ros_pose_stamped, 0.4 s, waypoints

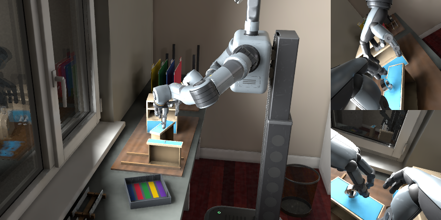R 438 -7 174, 7 33 -94, 98 -18 1, 70, tips 17 3 124, 27 90 125, 6 90 125, -13 40 66. L 446 96 168, 2 -6 -100, -26 96 -7, 96, tips 16 10 123, 29 -102 125, 6 -104 124, -13 -41 66. Base. Camera 99 1905 967, 17 -91 -37, -98 -18 1
right_pose: {position: {x: 0.4375, y: -0.0068, z: 0.1744}, orientation: {x: -0.757, y: -0.631, z: -0.133, w: 0.107}}
right_gripper: {position: 0.0698}
right_thumb: {thumb_x: 0.0166, thumb_y: 0.0035, thumb_z: 0.1238}
right_index: {index_x: 0.0275, index_y: 0.0896, index_z: 0.1250}
right_middle: {middle_x: 0.0056, middle_y: 0.0900, middle_z: 0.1246}
right_ring: {ring_x: -0.0131, ring_y: 0.0403, ring_z: 0.0663}
left_pose: {position: {x: 0.4461, y: 0.0961, z: 0.1676}, orientation: {x: -0.131, y: 0.991, z: -0.032, w: 0.007}}
left_gripper: {position: 0.0960}
left_thumb: {thumb_x: 0.0164, thumb_y: 0.0103, thumb_z: 0.1227}
left_index: {index_x: 0.0287, index_y: -0.1021, index_z: 0.1248}
left_middle: {middle_x: 0.0056, middle_y: -0.1040, middle_z: 0.1244}
left_ring: {ring_x: -0.0131, ring_y: -0.0406, ring_z: 0.0662}
base: {forward: 0.0000, left: 0.0000, turn_left: 0.000}

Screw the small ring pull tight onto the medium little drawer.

right_pose: {position: {x: 0.4333, y: 0.0047, z: 0.1644}, orientation: {x: -0.788, y: -0.590, z: -0.142, w: 0.107}}
right_thumb: {thumb_x: 0.0167, thumb_y: 0.0032, thumb_z: 0.1238}
right_index: {index_x: 0.0277, index_y: 0.0910, index_z: 0.1250}
right_middle: {middle_x: 0.0056, middle_y: 0.0904, middle_z: 0.1247}
right_ring: {ring_x: -0.0134, ring_y: 0.0409, ring_z: 0.0655}
left_pose: {position: {x: 0.4454, y: 0.1001, z: 0.1676}, orientation: {x: -0.130, y: 0.991, z: -0.038, w: 0.007}}
left_thumb: {thumb_x: 0.0165, thumb_y: 0.0095, thumb_z: 0.1226}
left_index: {index_x: 0.0289, index_y: -0.1031, index_z: 0.1247}
left_middle: {middle_x: 0.0056, middle_y: -0.1036, middle_z: 0.1244}
left_ring: {ring_x: -0.0133, ring_y: -0.0406, ring_z: 0.0663}
base: {forward: 0.0006, left: 0.0000, turn_left: 0.000}
